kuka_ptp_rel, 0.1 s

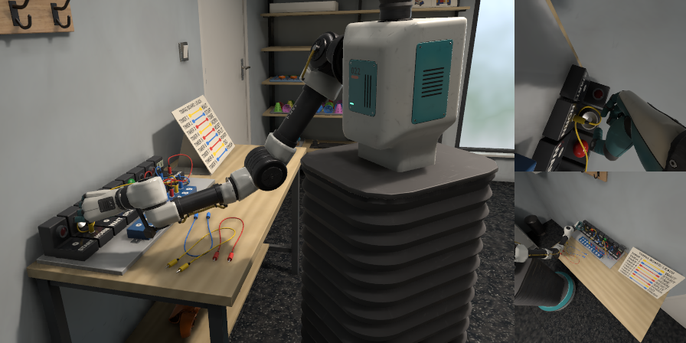R joints 26 13 54 -61 -28 7, 625 -460 820, 24 -87 -42, 97 25 4, 11, tips 18 28 107, 17 66 107, 6 43 74, -10 41 66, -21 39 59. Torso joints 336. Base. Camera 641 673 1307, -40 -85 -34, -90 43 -3

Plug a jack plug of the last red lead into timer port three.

PTP_REL {A1 -0.22, A2 -0.03, A3 0.63, A4 0.44, A5 -0.39, A6 -0.24}
GRIP(11.7)
